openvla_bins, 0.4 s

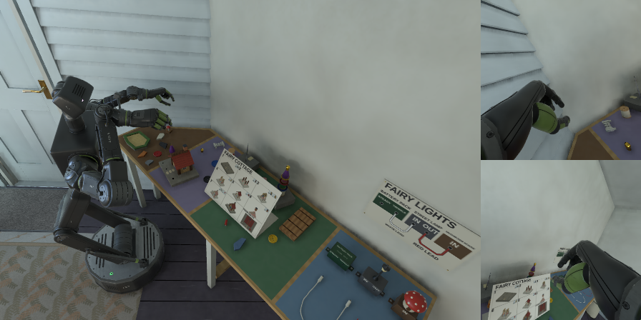R -298 -141 1103, 55 35 76, 83 -34 -45, 10, tips 15 29 125, 16 64 125, 6 43 74, -10 40 66, -21 40 59. L -431 -360 1705, 62 52 59, -68 73 8, 10, tips 15 -29 125, 16 -64 126, 7 -44 74, -10 -40 66, -21 -39 60. Base. Camera 2102, 7 -71 -70

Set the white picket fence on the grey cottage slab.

129 128 128 128 128 128 25 128 128 128 128 128 128 128 128 128 128 128 128 128 128 128 129 128 128 128 128 128 26 128 128 128 128 128 128 128 128 128 128 128 128 128 128 128 126 130 124
